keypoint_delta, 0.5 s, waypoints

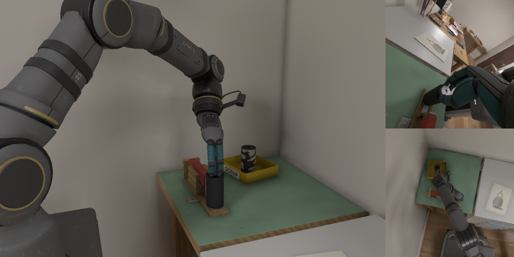R 40 290 698, 1 100 0, -3 0 -100, 18, tips 14 23 104, 20 54 105, 5 53 105. Base. Camera 388, -1 28 96, 100 2 0

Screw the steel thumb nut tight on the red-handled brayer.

R501500500501501511494501492t499494500i499506500m501506500
